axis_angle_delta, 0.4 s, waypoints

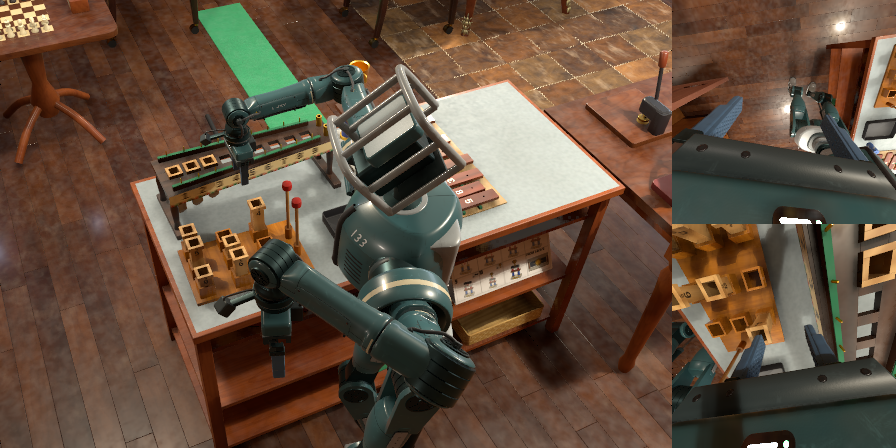R 376 -486 220, 1 -1 -100, 33 -94 1, 56. L 292 297 511, 0 0 -100, 0 -100 0, 110. Base. Camera 283 1056 1577, -8 -70 -71, -100 9 2

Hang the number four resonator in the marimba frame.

right position: -3.7 4.4 -3.5; rotation: 0.30 0.19 -0.93 1.5
left position: 0.0 0.0 0.0
base: 0.0 0.0 0.0
